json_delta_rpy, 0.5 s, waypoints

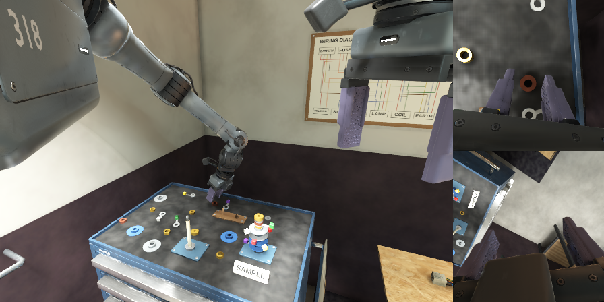R 387 -64 455, 0 0 -100, 0 -100 0, 94. L 356 610 43, -23 37 -90, 85 53 0, 40. Base. Camera 149 -244 542, 28 90 -33, 95 -31 -3

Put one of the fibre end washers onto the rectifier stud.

{"right": {"position": {"x": 0.0, "y": -0.2, "z": 0.0}}, "left": {"position": {"x": 2.2, "y": 0.9, "z": -24.4}, "rotation": {"roll": 0.2, "pitch": 0.1, "yaw": -0.2}, "grip": 0.38}, "base": {"forward": 0.1, "left": 0.1, "turn_left": 0.0}}
